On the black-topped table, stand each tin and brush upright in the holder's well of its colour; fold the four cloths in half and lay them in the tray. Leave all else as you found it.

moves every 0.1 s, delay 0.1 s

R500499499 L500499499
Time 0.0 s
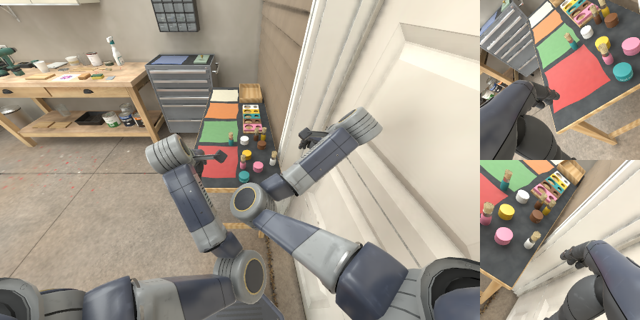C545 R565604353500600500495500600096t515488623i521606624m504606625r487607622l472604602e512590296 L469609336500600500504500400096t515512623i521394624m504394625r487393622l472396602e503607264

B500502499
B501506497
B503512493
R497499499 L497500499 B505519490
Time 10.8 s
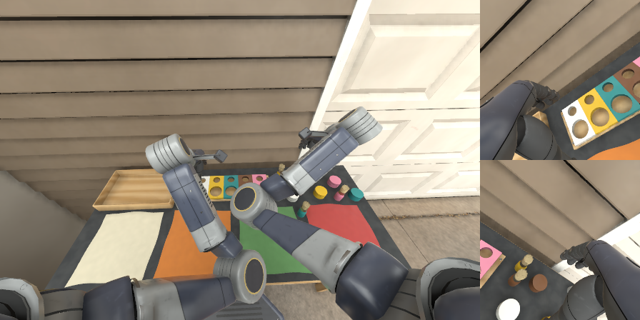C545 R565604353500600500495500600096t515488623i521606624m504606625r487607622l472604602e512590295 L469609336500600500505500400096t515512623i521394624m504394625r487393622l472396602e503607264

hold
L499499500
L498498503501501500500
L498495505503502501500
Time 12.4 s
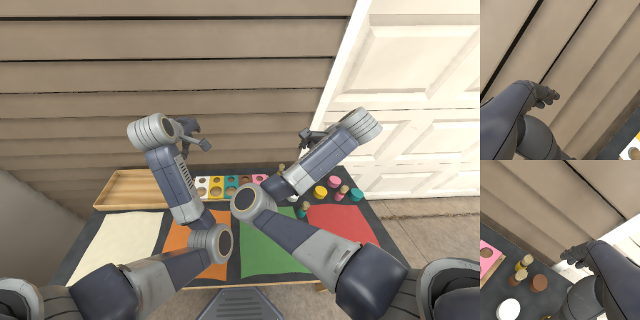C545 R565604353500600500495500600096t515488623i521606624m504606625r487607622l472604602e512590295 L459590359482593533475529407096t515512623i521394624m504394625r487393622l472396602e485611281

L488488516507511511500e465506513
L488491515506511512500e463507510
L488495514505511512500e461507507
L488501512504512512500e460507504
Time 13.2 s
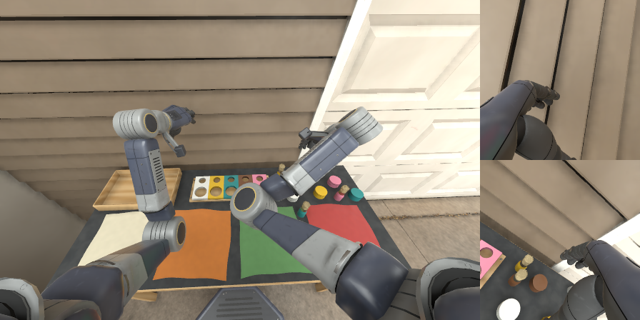C545 R565603353500600500495500600096t515488623i521606624m504606625r487607622l472604602e512590295 L447588372467579552436522426096t515512623i521394624m504394625r487393622l472396602e452616288

L481525500496511507500e460504488
L479524496495509503500e461503486
L476521493496507500500e462502484
L474519489496505498500e464501482
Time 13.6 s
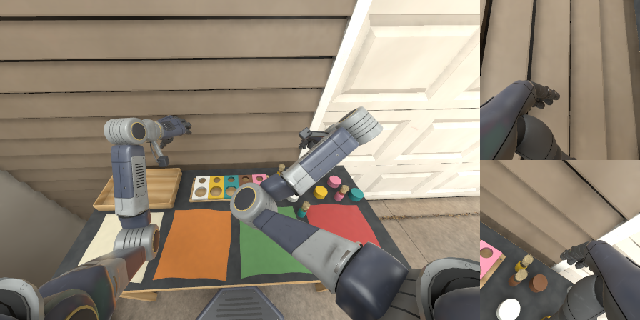C545 R565603353500600500495500600096t515488623i521606624m504606625r487607622l472604602e512590295 L439599372468579552424512436096t515512623i521394624m504394625r487393622l472396602e434618282

L473518486495503496500e466499480
L473518483495503494500e468499478
L473519481495503493500e470499476
L474519479494502493500e473498474
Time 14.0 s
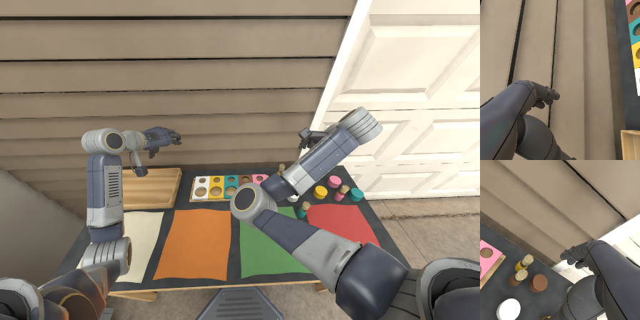C545 R565603353500600500495500600096t515488623i521606624m504606625r487607622l472604602e512590296 L427608366476584548421513439096t515512623i521394624m504394625r487393622l472396602e419618273

L476518477494501492500e476497473
L478518476495500491500e479498472
L479517475495499491500e482499471
L481516474495499491500e484498472
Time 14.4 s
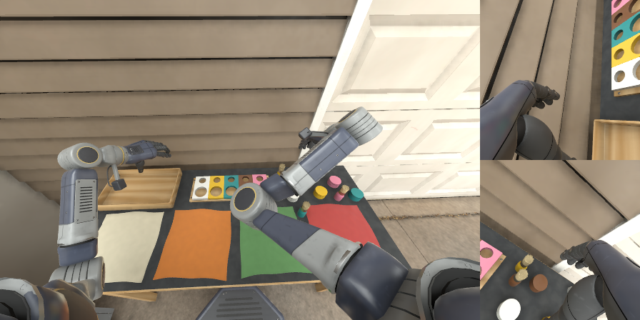C545 R565603353500600500495500600096t515488623i521606624m504606625r487607622l472604602e512590296 L417617355488590542423518439096t515512623i521394624m504394625r487393622l472396602e409618260

L483515474495499490500e487498472
L484513474496498489500e490498473
L486511475497498489500e492498473
L488510476497498490500e494498475
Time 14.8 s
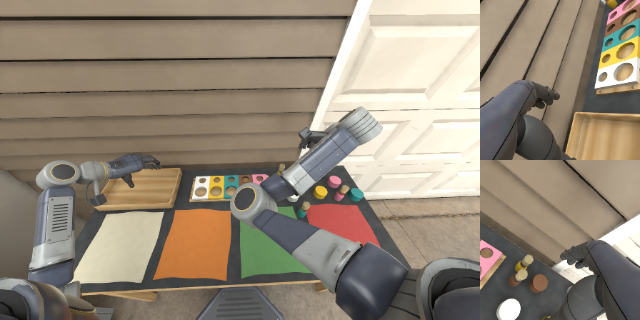C545 R565603354500600500495500600096t515488623i521606624m504606625r487607622l472604602e512590296 L410623344501593536428526436096t515512623i521394624m504394625r487393622l472396602e404618247

L490509477497497491500e495498477
L491508479498497491500e497498478
L492506481499497491500e498498480
L494505482499497492500e499498482
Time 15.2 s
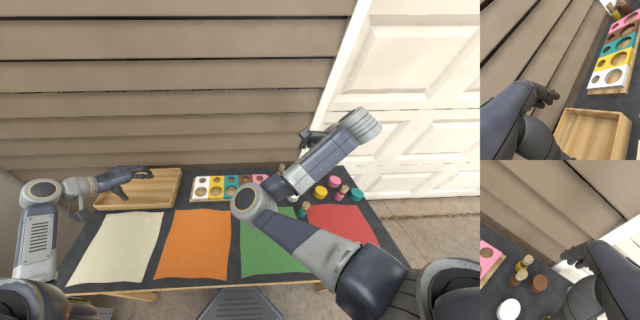C545 R565603354500600500495500600096t515488623i521606624m504606625r487607622l472604602e512590296 L406628335513593534435534432096t515512623i521394624m504394625r487393622l472396602e402618236

L495504484499497493500e500499485
L496503486499498493500e500499488
L497503488499498494500e500499490
L497502491500498496500e500498491
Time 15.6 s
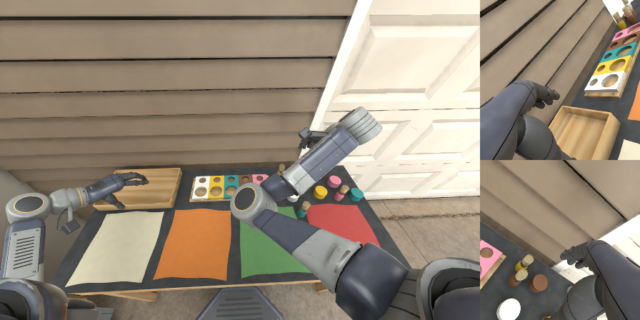C545 R565603354500600500495500600096t515488623i521606624m504606625r487607622l472604602e512590296 L404629328522592533442540429096t515512623i521394624m504394625r487393622l472396602e403617229

L498501493500499497500e500499494
L499500494500499498500e500499497
hold
hold
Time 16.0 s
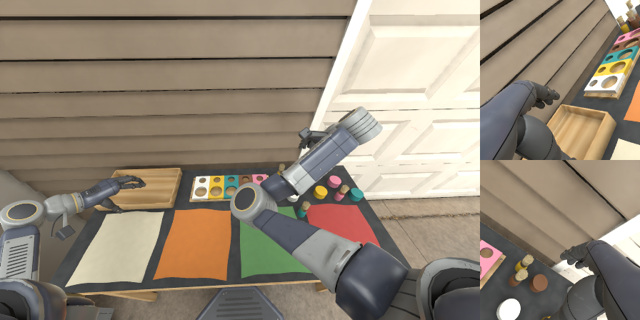C545 R565603354500600500495500600096t515488623i521606624m504606625r487607622l472604602e512590296 L403630326525591534445542428096t515512623i521394624m504394625r487393622l472396602e403617225

hold
hold
L501499499500500500500
L502498498
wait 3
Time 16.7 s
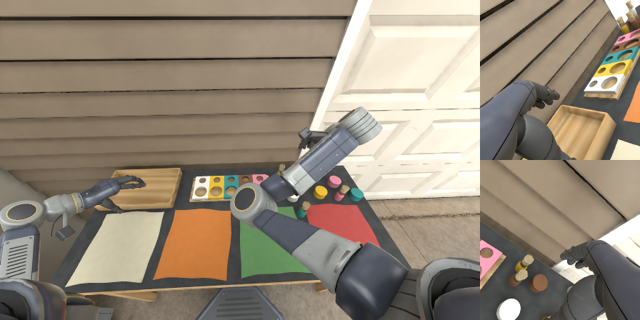C545 R565603354500600500495500600096t515488623i521606624m504606625r487607622l472604602e512590296 L403630326525591534445542428096t515512623i521394624m504394625r487393622l472396602e403617225

R501499500
R502497501501500500500
R504494502502501500500e504503502
R506490504504502500500e509505504
R507486506505502499500e510505505
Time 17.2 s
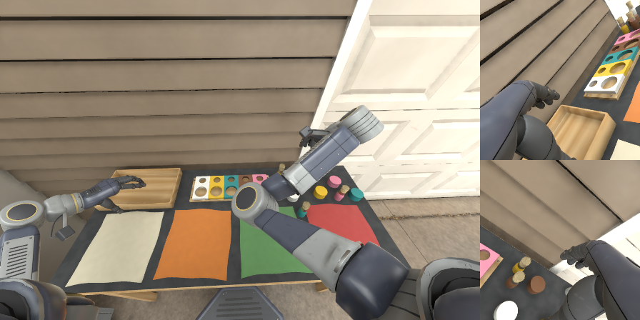C545 R566602355501600502496498600096t515488623i521606624m504606625r487607622l472604602e513590296 L403630326526591534445542428096t515512623i521394624m504394625r487393622l472396602e403617225

R509483507506502499500e512505506
R509480508506501499500e515506507
R509477508507501499500e519507508
R508476508508502498500e521509507
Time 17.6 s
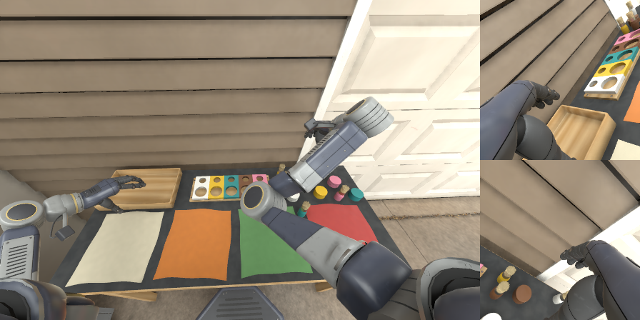C545 R569594359502599511498489599096t515488623i521606624m504606625r487607622l472604602e519592299 L403630326526591534445542428096t515512623i521394624m504394625r487393622l472396602e403617225

R508475508508501498500e523510507
R506475508507500498500e526509508
R504477507506500498500e530510507
R501480505506499497500e531512504
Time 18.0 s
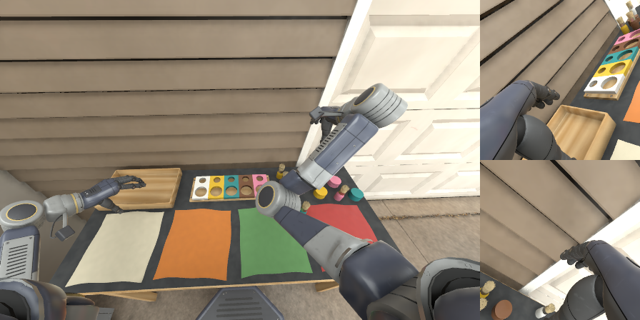C545 R571583363506597521499479598096t515488623i521606624m504606625r487607622l472604602e529596303 L403630326526591534445542428096t515512623i521394624m504394625r487393622l472396602e403617225

R499483504505498497500e532512503
R496488503503497497500e534511502
R494494502500497498500e536511500
R493501501499497498500e537511497
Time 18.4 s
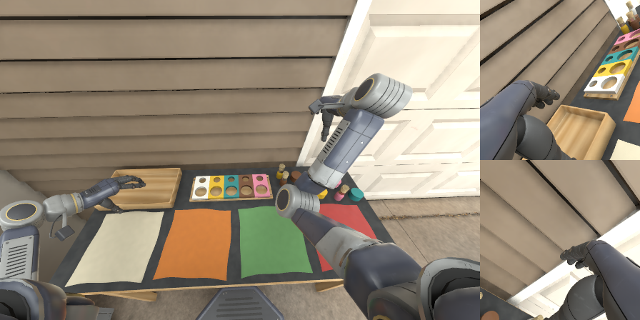C545 R570576366510596527495474596096t515488623i521606624m504606625r487607622l472604602e543601304 L403630326526591534445542428096t515512623i521394624m504394625r487393622l472396602e403617225

R493506500497497498500e538511494
R493511498496499498500e538510492
R495513498496501499500e537509491
R497515498497502499500e535507490
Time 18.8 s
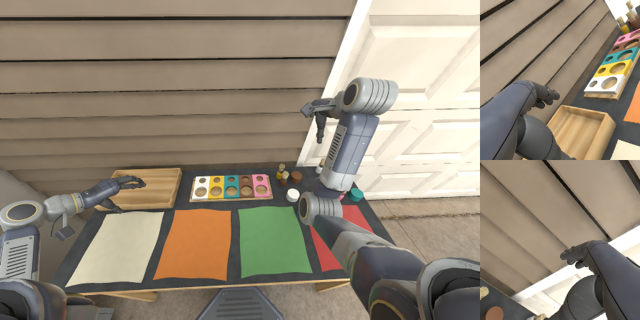C545 R566580366513597522492479597096t515488623i521606624m504606625r487607622l472604602e560606302 L403630326526591534445542428096t515512623i521394624m504394625r487393622l472396602e403617225

R499516499498504499500e535506488
R501517499499505499500e534505486
R502518499500506500500e532503485
R501519499501507501500e531502484
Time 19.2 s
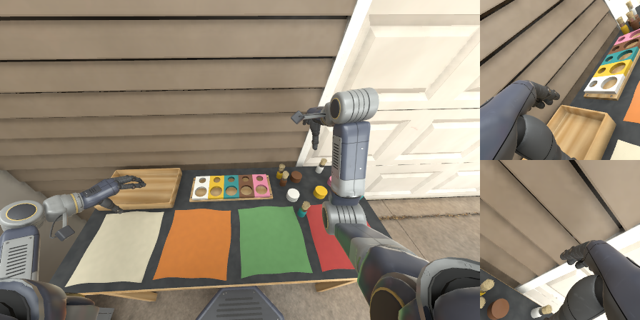C545 R566588365517597518498482598096t515488623i521606624m504606625r487607622l472604602e575608297 L403630326526591534445542428096t515512623i521394624m504394625r487393622l472396602e403617225

R501522499501507501500e529502484
R501525497500506502500e527501483
R501528495499506503500e525501482
R501530493498506503500e523500481
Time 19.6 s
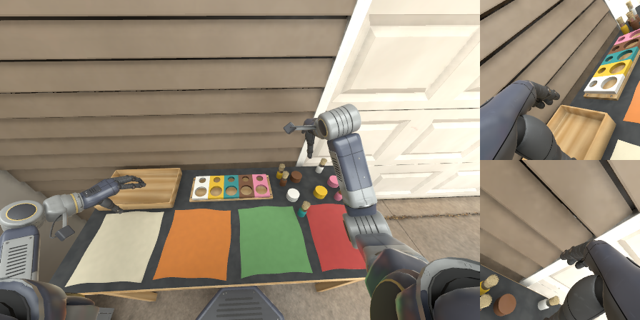C545 R566598365516597517508482598096t515488623i521606624m504606625r487607622l472604602e588609290 L403630326526591534445542428096t515512623i521394624m504394625r487393622l472396602e403617225

R500532492497505504500e520500482
R500532490497505505500e518500482
R500532488497505505500e517500482
R501530487497505505500e515500483
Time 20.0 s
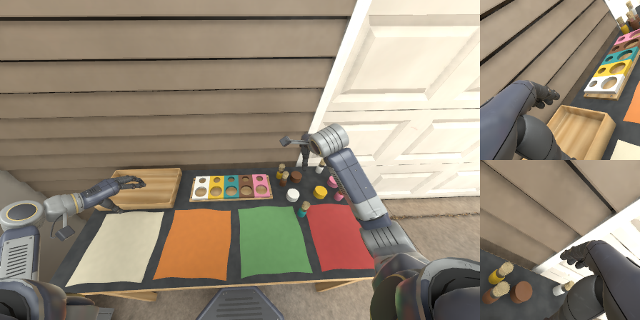C545 R566613361512599511517487598096t515488623i521606624m504606625r487607622l472604602e597610282 L403630326525591534445542428096t515512623i521394624m504394625r487393622l472396602e403617225

R500529487496504505500e512500485
R500527487496504504500e510499487
R500524487496504504500e509499488
R500520488497504504500e507500490
